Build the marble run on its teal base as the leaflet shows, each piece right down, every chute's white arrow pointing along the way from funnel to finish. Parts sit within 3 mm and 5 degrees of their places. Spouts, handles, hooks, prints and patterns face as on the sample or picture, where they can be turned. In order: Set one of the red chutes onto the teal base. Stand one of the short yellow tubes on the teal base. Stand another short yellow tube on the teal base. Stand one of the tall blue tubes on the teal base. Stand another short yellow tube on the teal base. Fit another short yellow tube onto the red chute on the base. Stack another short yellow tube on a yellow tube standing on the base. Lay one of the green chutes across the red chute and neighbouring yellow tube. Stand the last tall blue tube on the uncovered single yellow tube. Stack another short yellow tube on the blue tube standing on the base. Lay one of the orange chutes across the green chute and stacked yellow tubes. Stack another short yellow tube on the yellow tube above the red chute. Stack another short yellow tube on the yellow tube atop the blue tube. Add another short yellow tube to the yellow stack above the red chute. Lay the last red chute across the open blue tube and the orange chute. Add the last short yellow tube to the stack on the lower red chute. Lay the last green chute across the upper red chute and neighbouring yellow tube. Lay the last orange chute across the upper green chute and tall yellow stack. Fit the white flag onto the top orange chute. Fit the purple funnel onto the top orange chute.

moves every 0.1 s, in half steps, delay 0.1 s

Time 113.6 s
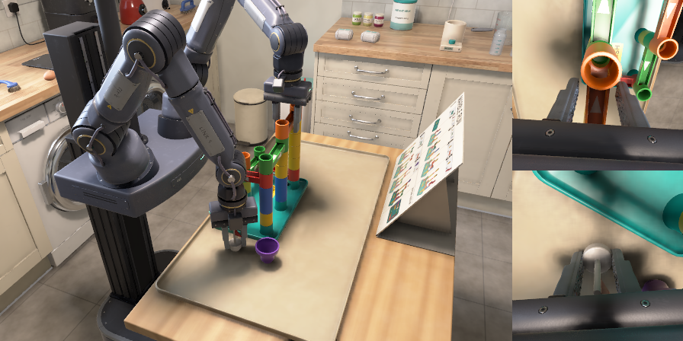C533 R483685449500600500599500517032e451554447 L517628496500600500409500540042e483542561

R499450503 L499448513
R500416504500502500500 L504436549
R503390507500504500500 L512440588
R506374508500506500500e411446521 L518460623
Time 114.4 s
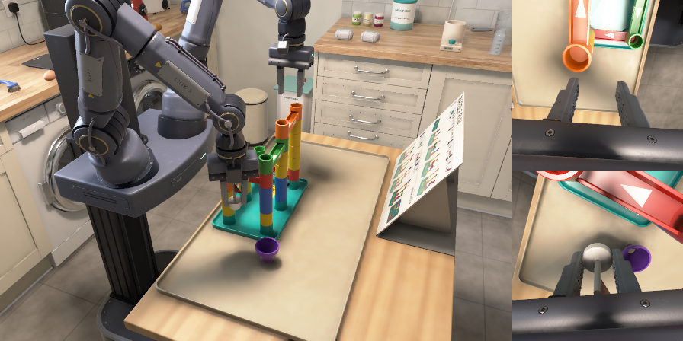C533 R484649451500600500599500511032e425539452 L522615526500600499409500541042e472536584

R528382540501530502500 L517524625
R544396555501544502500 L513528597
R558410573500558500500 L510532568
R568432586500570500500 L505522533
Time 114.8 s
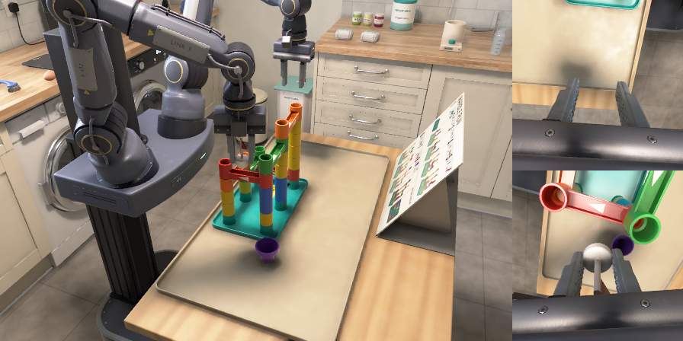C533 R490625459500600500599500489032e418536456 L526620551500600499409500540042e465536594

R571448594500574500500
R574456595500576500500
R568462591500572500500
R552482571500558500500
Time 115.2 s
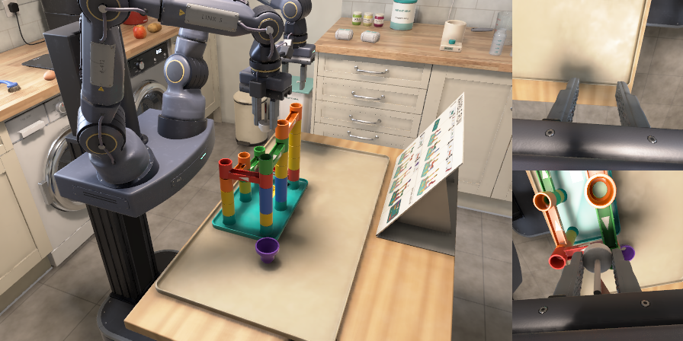C533 R505613477500600500581500442032e430537464 L527623555500600500409500541042e465536594

R536502548499540498500
R517508523501520497500
hold
hold
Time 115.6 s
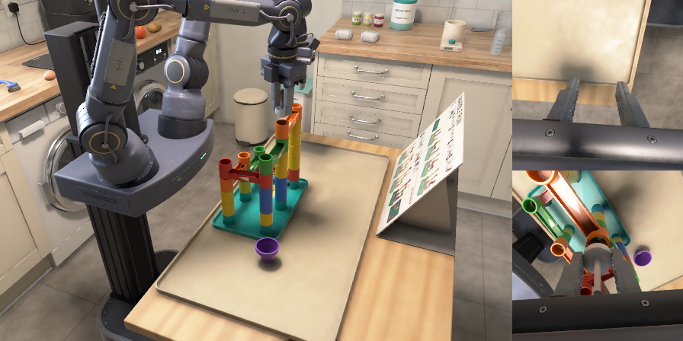C533 R514611488500600500560500420032e438539472 L527623555500600500409500541042e465536594

R497498499500500500500
hold
hold
hold
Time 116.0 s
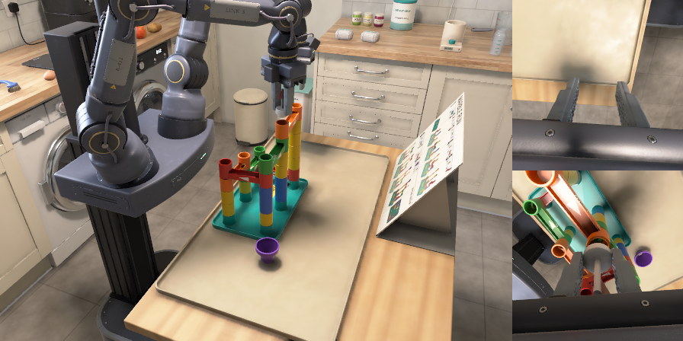C533 R514611488500600500559500420032e438539472 L527623555500600500409500541042e465536594

hold
R497498497
L495498498
hold
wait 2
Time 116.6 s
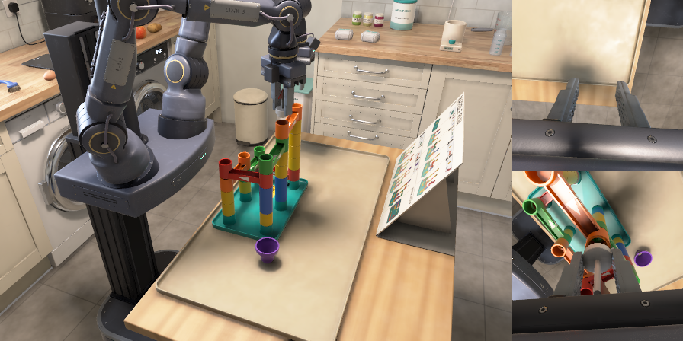C533 R514611488500600500559500420032e438539472 L527623555500600500409500540042e465536594

R497510499
R497520499
R497526499
R497522499
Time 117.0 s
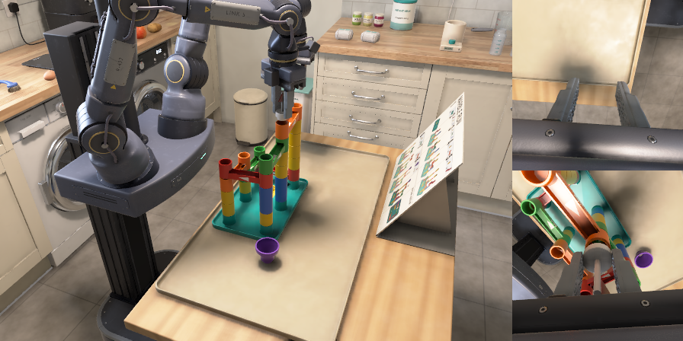C533 R514614488500600500559500420032e439539472 L527623555500600500409500541042e465536594

R497520499e505500507
R497520499
R497516499
R497518497
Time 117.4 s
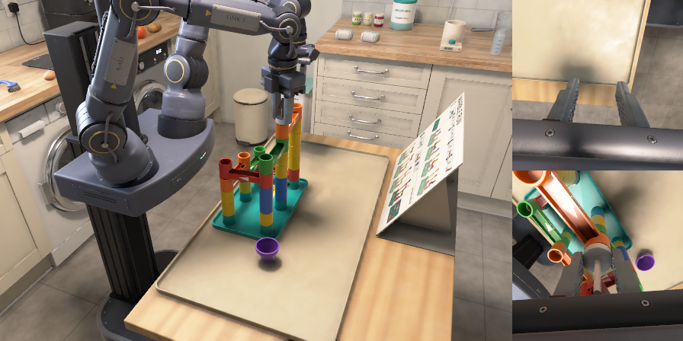C533 R514618488500600500559500420032e439539472 L526623555500600500409500541042e465536594

hold
hold
R497506499
R497502499498500501517
R497500499
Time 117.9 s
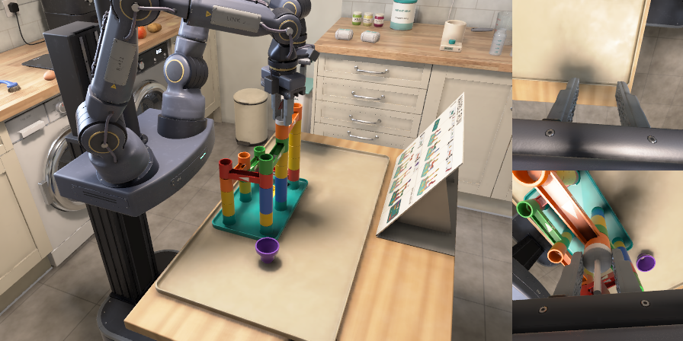C533 R514618488500600500559500420032e440539472 L527623555500600500409500540042e465536594

hold
hold
hold
hold
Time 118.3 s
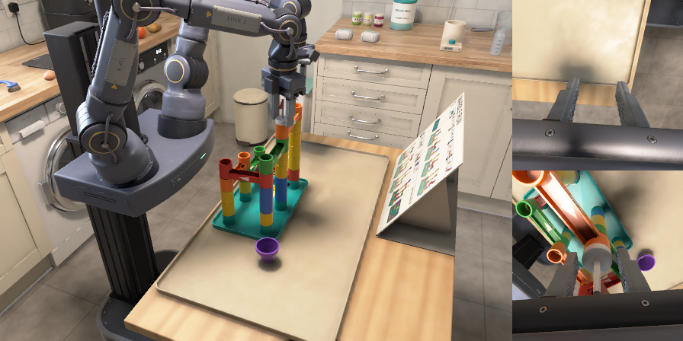C533 R514618488500600500559500420049e440539472 L527623555500600500409500540042e465536594

R496494500500500500523
R496476500
R497452497
R495424489
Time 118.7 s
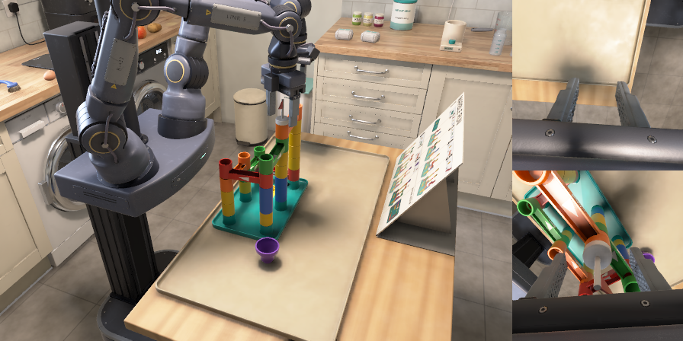C533 R514615488500600500559500419072e439539472 L527623555500600500409500541042e465536594

R493410473
R484434437
R477480406500498500500
R473530392
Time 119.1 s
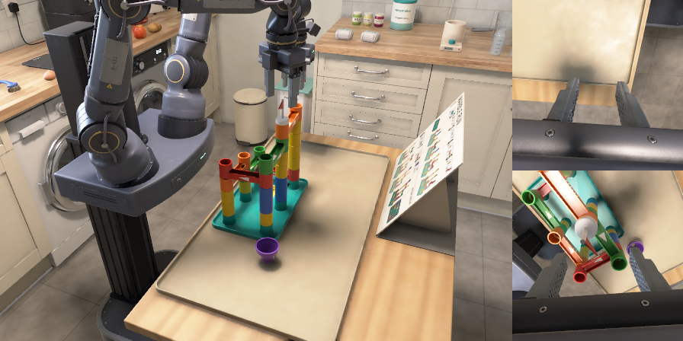C533 R512601479500600500560500420072e435538470 L527623555500600500409500541042e465536594

R474564400500498500500
R475582406500498500500
R476584410
R479590416500498500500
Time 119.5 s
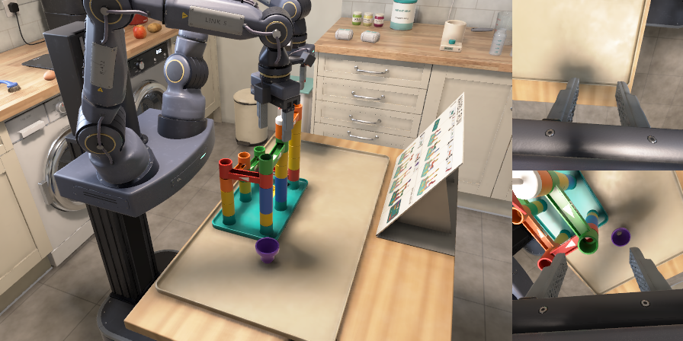C533 R507614459500600500561500421072e431538462 L527623555500600500409500540042e465536594

R481598425
R484608444
R489612459e540522487
R490620467
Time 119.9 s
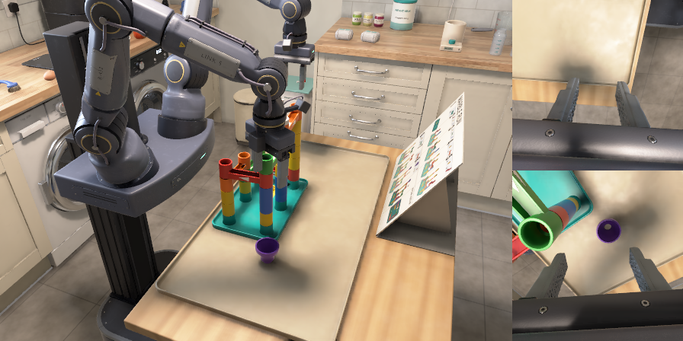C533 R504635445500600500561501421072e434540456 L527623555500600500409500540042e465536594

R492620471499498498500
R491618474
R492608477
R494588485
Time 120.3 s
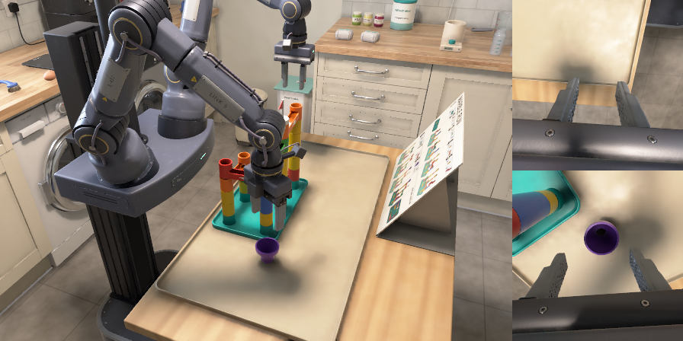C533 R503660439500600500562500422072e444547452 L527623555500600500409500540042e465536594

R497558493
R497528499
R498510501
hold
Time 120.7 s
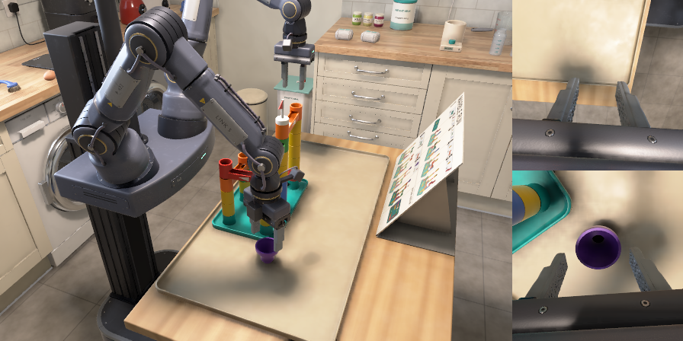C533 R502671438500600500562500422072e451553449 L527623555500600500409500541042e465536594

R497498499
R497500499
R500516500
R500532500
R500542500
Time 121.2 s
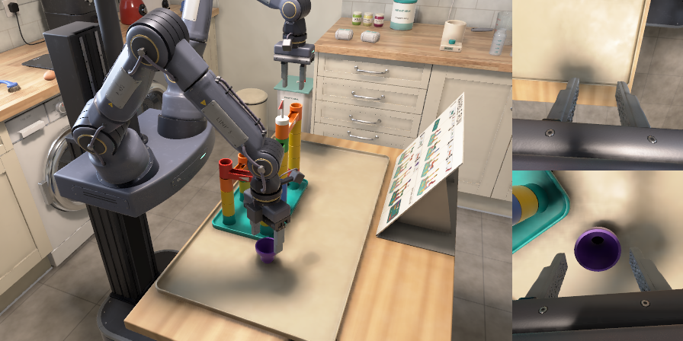C533 R502672437500600500562500422072e452554449 L526623555500600500409500540042e465536594

R500538500
R498524501
hold
hold
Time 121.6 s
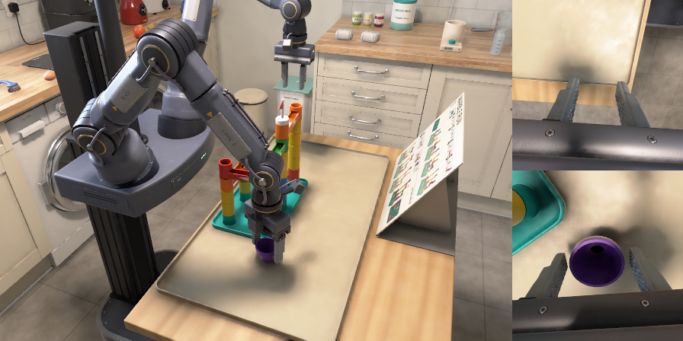C533 R502680437500600500562500422072e456558448 L527623555500600500409500540042e465536594

R498498501500500500460
R500500500500500500460
R500500500500500500460
R498498501500500500460
R498498501500500500490
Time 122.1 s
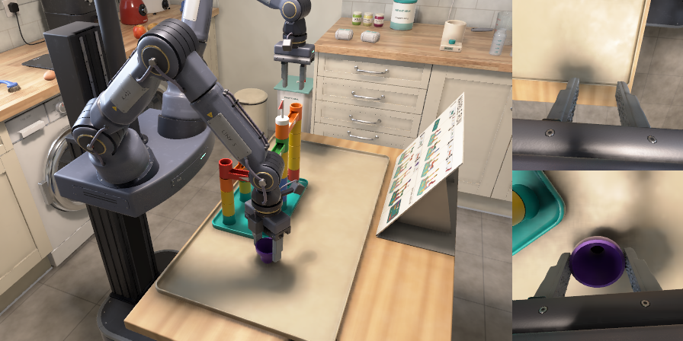C533 R503680437500600500562500422057e457559448 L527623555500600500409500540042e465536594

R498498501500500500490
R498498501500500500490
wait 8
R498476501
R498448501
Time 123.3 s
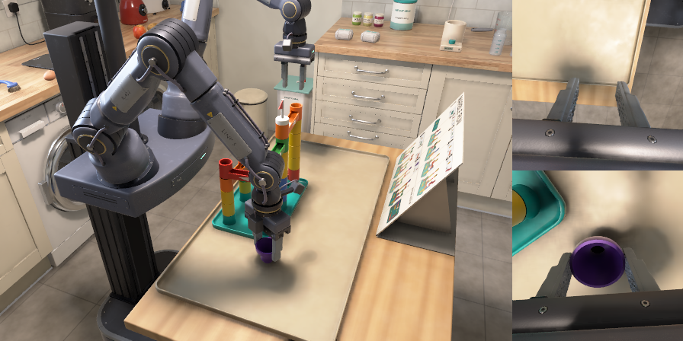C533 R502680437500600500562500422057e457559448 L527623555500600500409500540042e465536594

R500410504 L498498501
R501386508
R503374512
R503368516
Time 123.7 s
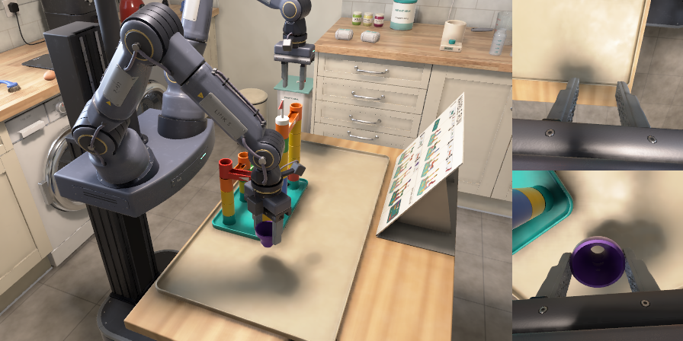C533 R503664438500600500562500422057e448550450 L527623555500600500409500541042e465536594

R502366521
R506368524
R509368531e459472526
R509372542
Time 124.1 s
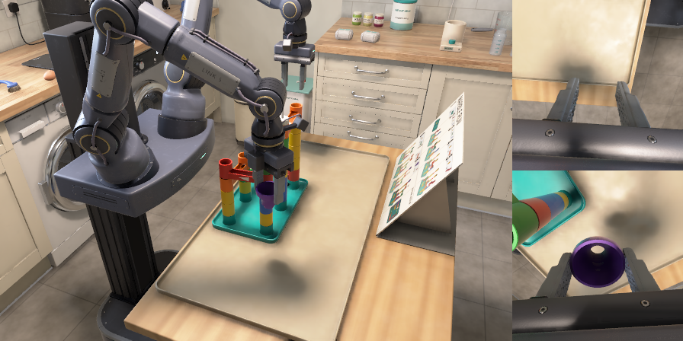C533 R504637442500600500562500422057e435542454 L527623555500600500409500540042e465536594

R515382559
R520392576
R525400587
R526404591
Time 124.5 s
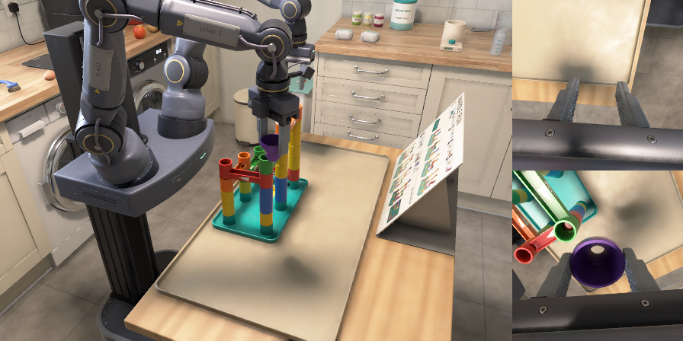C533 R507613453500600500562500422057e431538460 L527623555500600500409500540042e465536594

R526406596
R525418598
R530442609
R534472618
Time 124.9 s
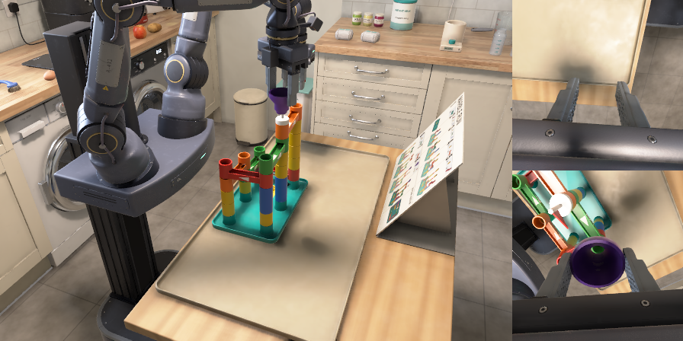C533 R513594473500600500562500422057e435538467 L527623555500600500409500541042e465536594

R534504625
R533528621
R531552611
R526564596
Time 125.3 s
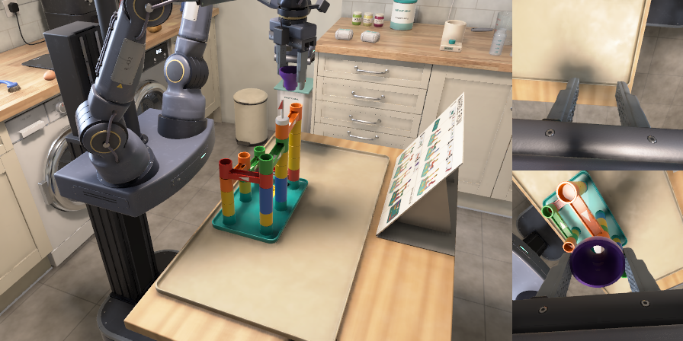C533 R520593497499600500562500422057e445541478 L527623555500600500409500540042e465536594

R518566571
R509552542
R503530516
hold
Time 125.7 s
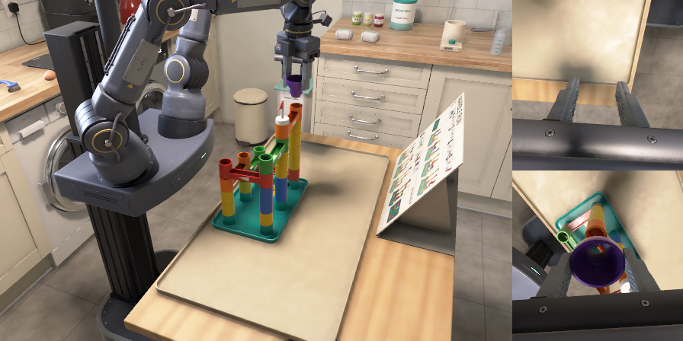C533 R525605513499600500562500422057e451545486 L527623555500600500409500541042e465536594

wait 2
R497498499
R497500499
R497508497
R495518498
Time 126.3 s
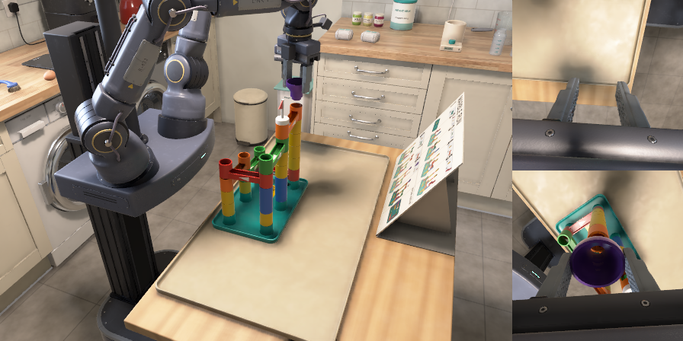C533 R525607513500600500562500422057e451546486 L527623555500600500409500540042e465536594

R495522498
R497522499
R497520497
R497520497e499500507
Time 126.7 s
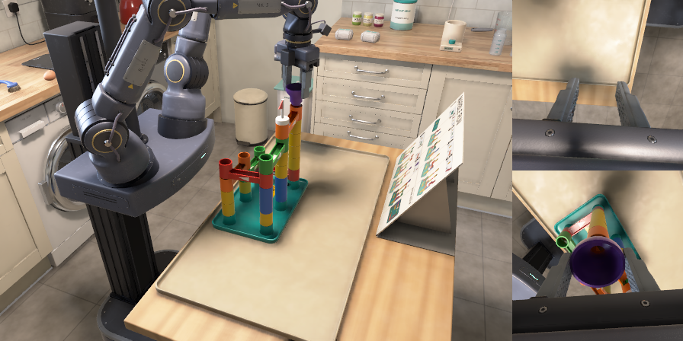C533 R525611513500600500562500422057e451546486 L527623555500600500409500540042e465536594

R497516497e499500507
R497518497e502502504
hold
hold
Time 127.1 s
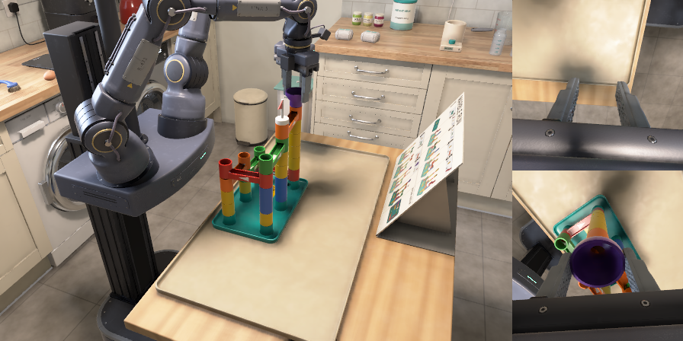C533 R525613513500600501562500422057e451546487 L527623555500600500409500540042e465536594

R497504499
R497500499498500501515
hold
R497498499500500500500
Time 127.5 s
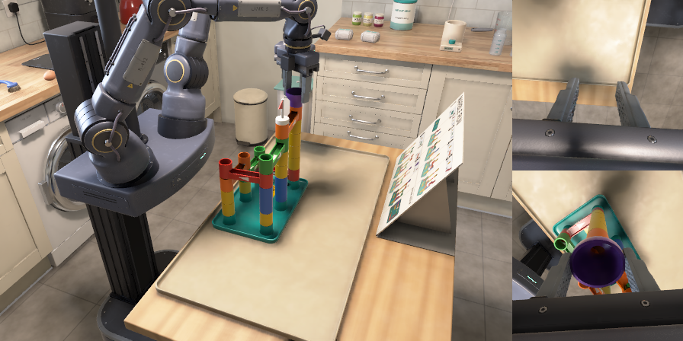C533 R525613513500600500562500422057e451546487 L527623555500600500409500540042e465536594

hold
hold
hold
R495494498
R493474494
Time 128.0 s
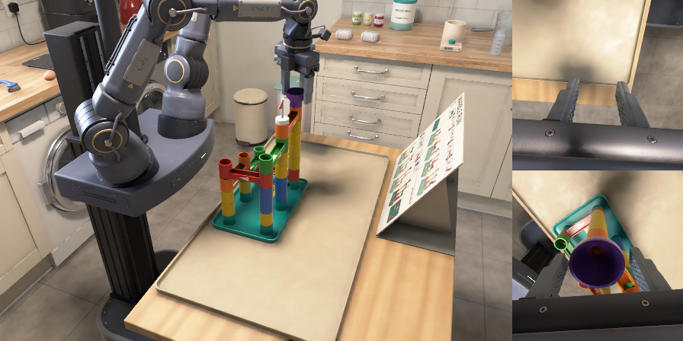C533 R525613513500600500562500422072e451546487 L527623555500600500409500541042e465536594

R487454484
R466446452
R445454417
R427464392
